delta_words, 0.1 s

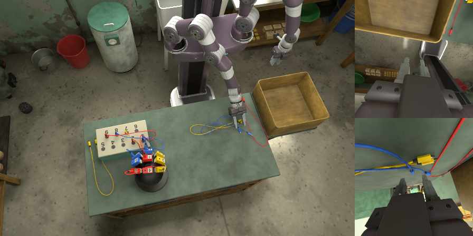R 387 1400 584, 24 70 -67, 95 -1 32, 44. L 578 1196 896, -2 100 0, -98 -2 -19, 26. Base. Camera 1446, 1 91 41, 100 -1 0

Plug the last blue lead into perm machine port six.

R down 1 near 1 tipaway 0 close 20 L right 0 B500500500
